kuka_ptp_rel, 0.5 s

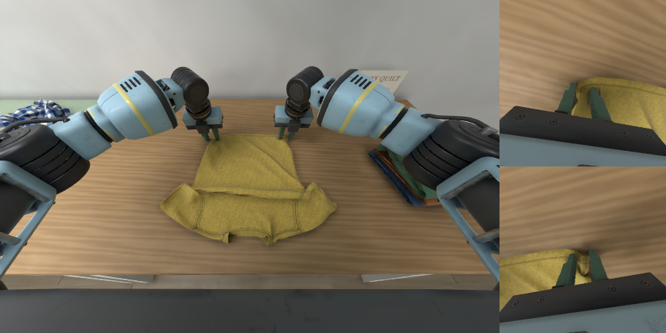R joints 113 20 -81 66 73 -81 46, 677 -129 818, 21 5 -98, 1 -100 -4, 25. L joints 112 23 -79 71 72 -83 48, 665 137 821, 21 -6 -98, 1 -100 6, 27. Torso joints 333. Base. Head 0 52. Camera 213 0 1226, 62 0 -79, 0 -100 0

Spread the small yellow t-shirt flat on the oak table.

R: PTP_REL {A1 -0.40, A2 -0.26, A3 -0.06, A4 -0.62, A5 -0.22, A6 0.43, A7 -0.31}
L: PTP_REL {A1 -0.52, A2 -0.34, A3 -0.09, A4 -0.86, A5 -0.30, A6 0.63, A7 -0.45}
L: GRIP(24.1)
